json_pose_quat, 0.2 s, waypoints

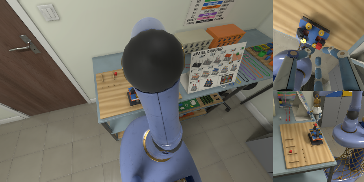R 395 -35 211, -5 -2 -100, -6 -100 2, 26, tips 0 -21 146, 18 11 146, -19 10 146. Base. Head -15 57. Camera 7 133 728, 52 -14 -84, -27 -96 0
{"arm": {"position": [0.395, -0.035, 0.211], "rotation": [0.012, 0.999, -0.029, -0.025], "gripper": 0.026, "thumb": [0.000, -0.021, 0.146], "index": [0.018, 0.011, 0.146], "middle": [-0.019, 0.010, 0.146]}, "base": [0.000, 0.000, 0.000], "head": [-0.269, 0.999]}

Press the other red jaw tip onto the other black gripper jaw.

{"arm": {"rotation": [0.012, 0.999, -0.028, -0.025], "thumb": [0.000, -0.020, 0.146], "index": [0.018, 0.010, 0.146], "middle": [-0.018, 0.010, 0.146]}}
